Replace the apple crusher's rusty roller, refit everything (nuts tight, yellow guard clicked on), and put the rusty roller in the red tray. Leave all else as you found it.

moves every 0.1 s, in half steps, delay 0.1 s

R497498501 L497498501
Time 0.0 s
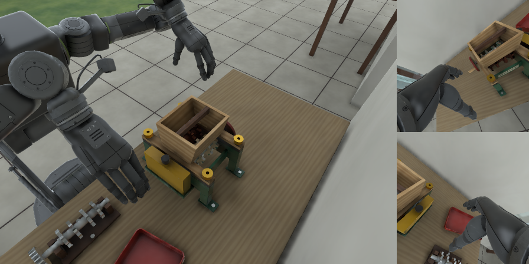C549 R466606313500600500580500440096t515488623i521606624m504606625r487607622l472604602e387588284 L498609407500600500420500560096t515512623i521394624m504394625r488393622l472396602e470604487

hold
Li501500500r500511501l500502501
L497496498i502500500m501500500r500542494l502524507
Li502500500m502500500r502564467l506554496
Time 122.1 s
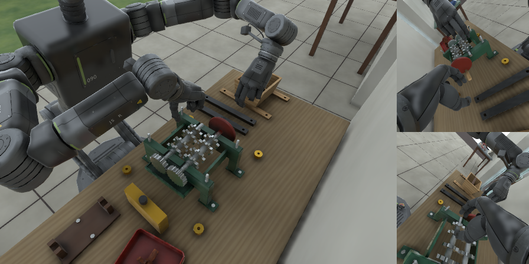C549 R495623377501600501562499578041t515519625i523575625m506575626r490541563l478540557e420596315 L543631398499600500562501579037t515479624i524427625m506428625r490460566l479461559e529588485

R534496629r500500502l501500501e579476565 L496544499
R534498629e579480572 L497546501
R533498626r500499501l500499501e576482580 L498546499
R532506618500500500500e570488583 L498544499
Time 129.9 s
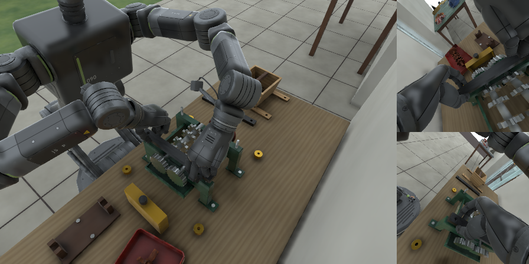C549 R473630358500600500563500578018t515530624i524563625m506563626r490542556l478542551e392601305 L506631331502600500563499578018t515470624i523436625m505437625r490458556l478459551e513585424

R499524504 L501520503
R499520504 L501516503
R499514504 L501512503
R499508504
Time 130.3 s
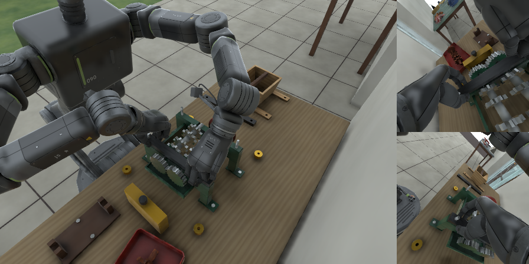C549 R473635358501600500563499578018t515530624i524563625m506563626r490542556l478542551e392603304 L506635331502600500563499578018t515470624i523436625m505437625r490458556l478459551e514588424

hold
hold
R499500504t503523492i498489496m499488495r500501500 L501496503502500501500t502478492i499510497m500511495r500499499
Rt501508498i499496499m500496499r500501500 Lt500492498i500504499m500504499
Rt500499500i500501500m500501500r500499500 Lt500501500i500499500m500499500r500501500
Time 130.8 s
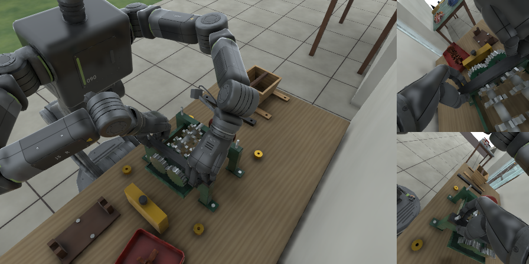C549 R473636358501600500563499577018t515530624i524563625m506563626r490542556l478542551e391604304 L506636331501600500563499578019t515470624i523436625m505437625r490458556l478458551e514588424

Rt500499500i500501500r500499500 Lt500501500i500499500r500501500
Rt500498500i500502500m500502500 Lt500501500i500498500m500498500
R501494503t500498500i500502500m500502500 L498492503t500502500i500498500m500498500
R502472504t501495500i500506500m500506500r500500501l500499501 L498470503t500506500i500494500m500494500r500500502l500501501
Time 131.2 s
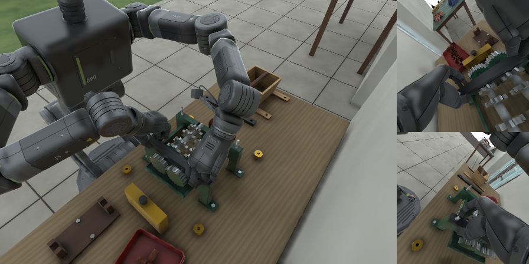C549 R472636358500600500563499578023t514527625i524565625m506565626r490542556l478542551e391604304 L506636331501600501563499578023t515472624i524434625m506434626r490459556l478458551e514588424

R504446508t501494500i500507500m500507499r500498503e513470502 L502446508t500507500i500494500m500494500r500501504l501502503e493472500
R514436529r500499506l501498505 L514434529t500505500i500496500l501502505e505466521
R530440556t500498500r500499504l501499504 L530438556r500501506e524470547
R550462587r500500503l501498504 L551460589499500502500e545480581
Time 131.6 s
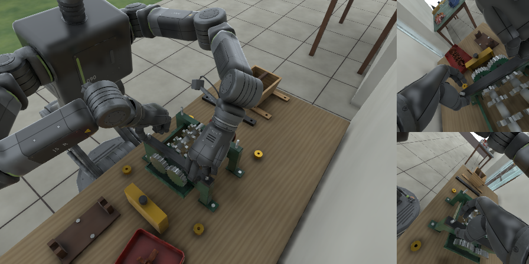C549 R473628360501600500563499577035t515522625i524572625m506572625r490540559l478540553e394599305 L507628332501600501563499578035t515478624i524428625m506428626r490459560l479460554e514584425

R565482611r500501504l501499503 L565482611m501500499r500500504l500500502e553490601
R570496622 L572496623r500500502l500500502e551500614
R571498624r500500502 L571498624r500500502e542506613
R570498622r500500502l500500502 L571498624l500500502e534510612
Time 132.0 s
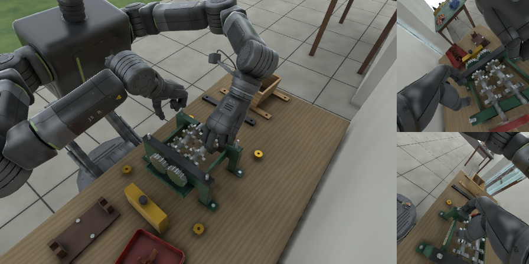C549 R485623379500600500563500578036t515521625i524572625m506573625r490541564l479539557e413594311 L518623351501600500563500578036t515479624i524428625m506428625r490460565l478461557e523581444

R568498621 L570496622e525514603
R568498621r500500501 L570498622502498501500e518516599
R570496622501498498500 L570498622e511510592
R567498622 L568498621e505510585
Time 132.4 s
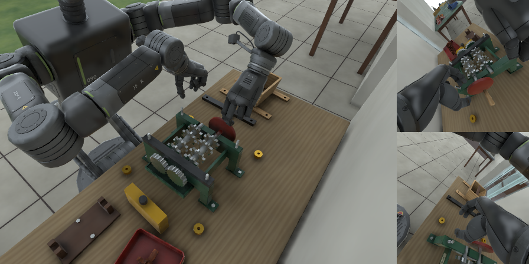C549 R498623402500600500563500578036t515521625i524572625m506573625r490541566l479539559e434589326 L532623375501600499563500578036t515479624i524428625m507428625r490460566l478461559e528583466

R567500619e573468607 L568498618e501514580
R564504613e558450611 L566502614e500518572
R559514602e549466607 L560514605e497518565
R544546575e540508577 L541546578e496524545
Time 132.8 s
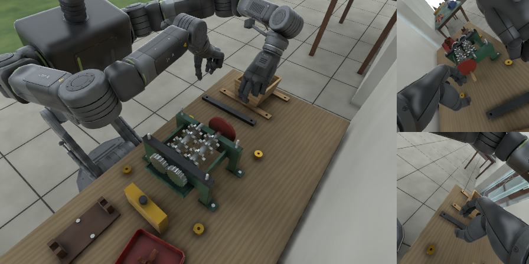C549 R512624426499600500562501578036t515521625i524572625m506573625r490541566l479539559e449583347 L546623399500600499562500578036t515479624i524428625m507428625r490460566l478461559e529586483

R528580545501500498500e530550544 L526580547
R513612516 L511610519
R503624502e515586503 L501624506
R497612501e508586498 L497614501
